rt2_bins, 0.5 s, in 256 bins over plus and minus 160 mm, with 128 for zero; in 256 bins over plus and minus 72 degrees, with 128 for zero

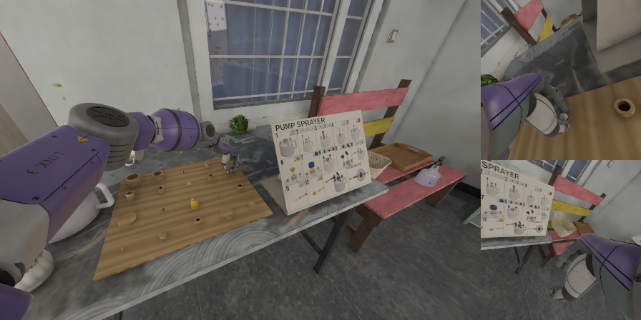R 522 -301 302, 0 0 -100, 100 0 0, 36, tips 14 21 124, 23 72 125, 7 72 125, -10 40 66. L 710 323 34, 0 0 -100, -93 38 0, 12, tips 15 -31 124, 23 -60 126, 6 -56 125, -10 -40 66. Base. Head 25 32. Camera 203 38 441, 77 36 -53, 43 -90 0

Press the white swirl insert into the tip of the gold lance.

0 128 128 128 128 128 128 159 128 128 128 128 128 128 128 128 128 128 128 128 128 128 128 128 128 128 255 128 121 127 128 132 127 128 130 127 128 128 126 128 128 128 128 128
